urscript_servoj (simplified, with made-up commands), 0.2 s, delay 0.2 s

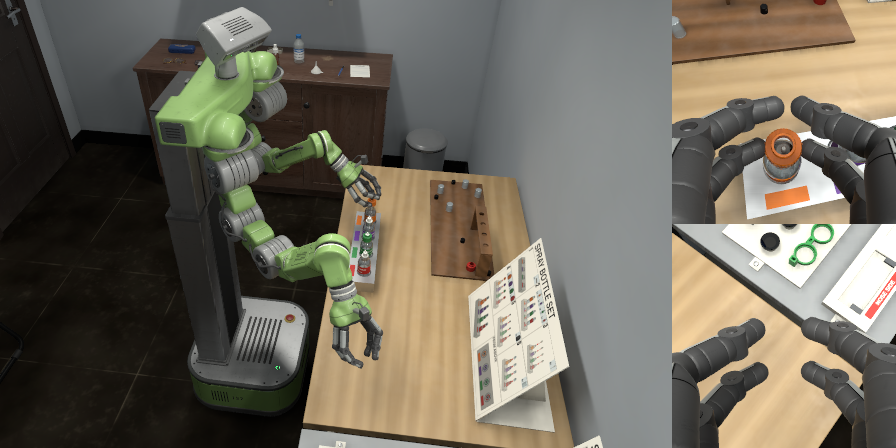R joints 44 8 63 63 39 -124 139, 487 -613 200, 36 -45 -82, -78 -63 1, 25, tips 18 -20 147, 18 20 147, -18 21 147, -18 -21 146. L joints -24 -54 72 109 18 -92 129, 466 65 145, 75 -17 -64, -20 -98 2, 4, tips 18 12 143, 18 -8 142, -18 -20 146, -18 20 146. Torso joints 666. Base. Camera 503 -1387 1254, -8 76 -65, 99 13 2
right: servoj([0.7624, 0.1445, 1.1072, 1.1045, 0.6790, -2.1719, 2.4181])
right: rq_move(205)
right: set_thumb([0.018, -0.020, 0.147])
right: set_index([0.018, 0.020, 0.147])
right: set_middle([-0.018, 0.021, 0.147])
right: set_ring([-0.018, -0.021, 0.146])
left: servoj([-0.4238, -0.9463, 1.2605, 1.8939, 0.3211, -1.6084, 2.2464])
left: rq_move(247)
left: set_thumb([0.018, 0.012, 0.143])
left: set_index([0.018, -0.008, 0.142])
left: set_middle([-0.018, -0.020, 0.146])
left: set_ring([-0.018, 0.020, 0.146])
set_torso([0.666])
set_base([0.000, 0.000, 0.0000])

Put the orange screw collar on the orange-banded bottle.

right: set_ring([-0.018, -0.021, 0.147])
left: servoj([-0.4538, -0.9355, 1.2873, 1.8602, 0.3021, -1.6660, 2.2675])
left: rq_move(248)
left: set_middle([-0.018, -0.008, 0.141])
left: set_ring([-0.018, 0.007, 0.141])
set_base([0.000, 0.000, 0.0002])
